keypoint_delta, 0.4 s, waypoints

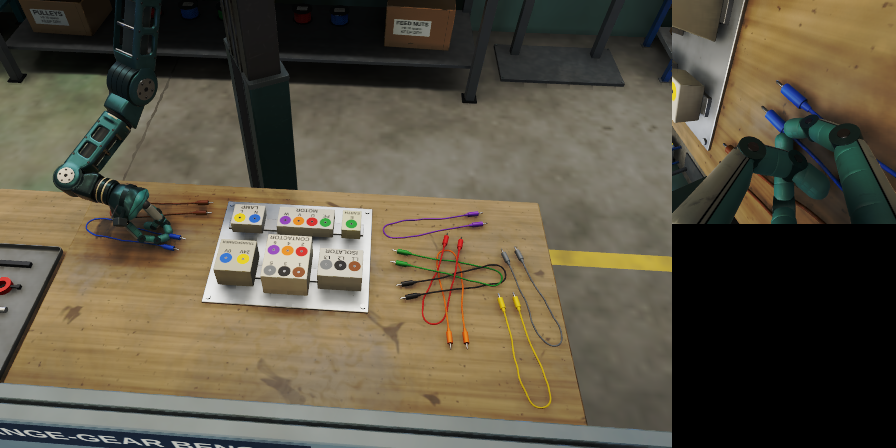R -408 1012 801, 62 77 -16, -74 64 20, 15, tips 0 28 103, 8 5 149, -8 5 148. Base. Camera 1866, 0 77 63, 100 0 0

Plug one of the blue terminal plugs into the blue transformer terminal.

R501503500489510503511492497t500501504i491495494m509495494 B500500500
